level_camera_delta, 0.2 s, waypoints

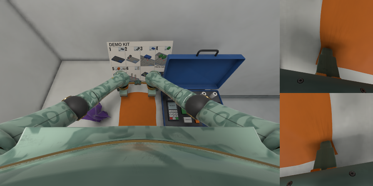R 77 720 356, 1 100 1, 0 -1 100, 0. L -104 720 355, -1 100 1, 0 1 -100, 0. Base. Head 0 63. Camera 734, 0 89 45, 100 0 0

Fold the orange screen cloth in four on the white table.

R501497498499500500514 L499497497499500500514 B500500500
